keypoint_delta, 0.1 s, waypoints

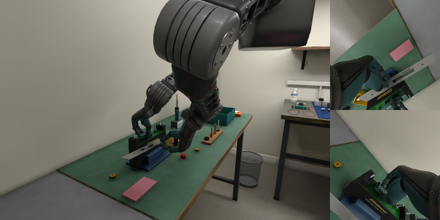R -91 299 783, 12 95 29, -86 -5 51, 15, tips 15 31 124, 24 61 125, 6 62 125, -10 43 56. L -10 295 684, -80 26 54, -21 -96 16, 0, tips 14 -41 124, 21 -53 125, 7 -53 125, -10 -43 56. Base. Camera 432, 0 24 97, 100 1 0

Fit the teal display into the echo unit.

R501502501486500505511502490t503530488i498486495m500488494r500499500 L500498501499499500501507498t500478490i499515493m499509496r500500500 B500500500
